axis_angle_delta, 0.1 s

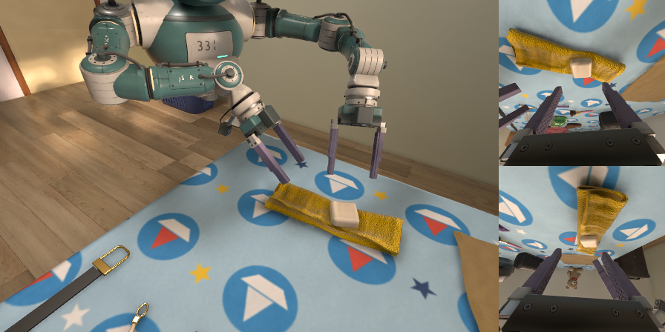R 452 49 134, 60 39 -70, -54 84 0, 80. L 516 165 128, 41 -29 -87, 58 82 0, 80. Camera 816 -262 466, -71 40 -58, 47 88 3

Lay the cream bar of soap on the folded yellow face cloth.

done
